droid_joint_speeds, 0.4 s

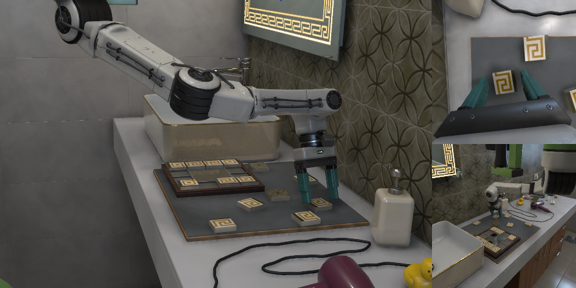R joints 51 68 -86 71 -132 87 94, 895 -187 843, 10 -33 -94, -96 -29 0, 70. Torso joints 449. Base. Camera 422 -1474 1349, 16 95 -27, 99 -15 3

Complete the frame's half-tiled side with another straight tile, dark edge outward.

[-0.01, -0.02, -0.01, -0.02, -0.01, -0.02, 0.01, 0.78, 0.000, 0.000, 0.000, 0.000]
